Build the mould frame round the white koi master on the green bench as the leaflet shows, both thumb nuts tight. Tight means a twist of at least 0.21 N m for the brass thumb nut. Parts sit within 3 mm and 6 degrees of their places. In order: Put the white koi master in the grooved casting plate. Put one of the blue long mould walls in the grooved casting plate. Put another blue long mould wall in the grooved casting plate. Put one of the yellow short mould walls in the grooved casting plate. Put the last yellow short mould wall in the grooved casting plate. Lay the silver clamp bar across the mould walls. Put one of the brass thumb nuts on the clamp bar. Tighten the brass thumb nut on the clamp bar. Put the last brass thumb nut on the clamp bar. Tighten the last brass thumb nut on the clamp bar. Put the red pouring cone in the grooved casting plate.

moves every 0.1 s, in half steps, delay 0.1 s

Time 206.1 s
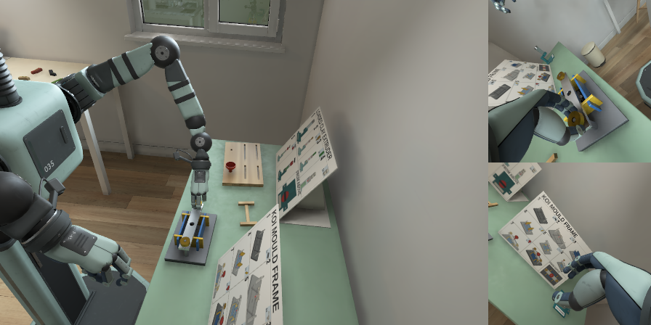C537 R453615317500600500599500489034t512516604i520563605m505563605r492534555e376567280 L476676423501600500515500599022t514478604i520444605m505443605r492465547e451570464

L498500504501612501500
L498500504501612501500
L498500504500614500500
L498500504500614500500
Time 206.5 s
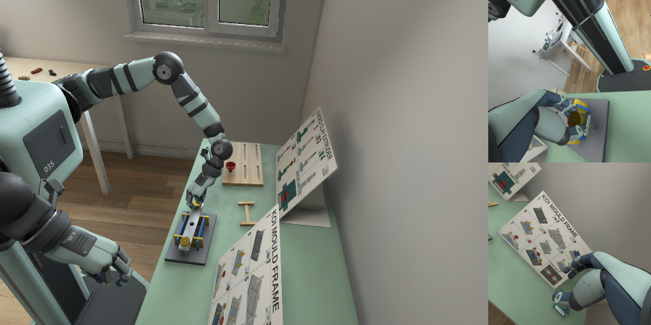C537 R453615317500600500599500489034t512516604i520563605m505563605r492534555e376567280 L476676423500600500582500558022t513478604i520444605m505443605r492465547e454577448

L500498503501608499500
L500498503501584499500
L498498504500556500500
L498500504500528500500
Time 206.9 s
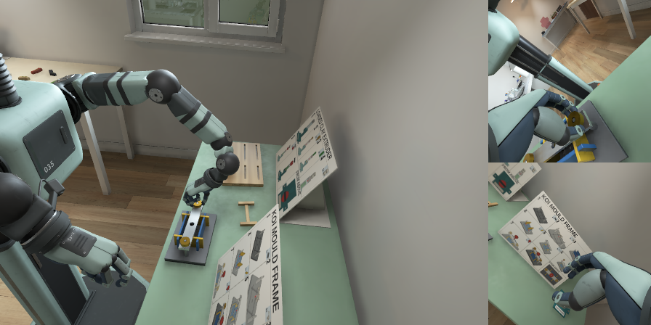C537 R452615317500600500599500489034t512516604i520563605m505563605r492534555e376566280 L476676423501600500600499493022t513478604i520444605m505443605r492465547e453581433

hold
hold
hold
Lt500490498i499505499m500506498r500499500
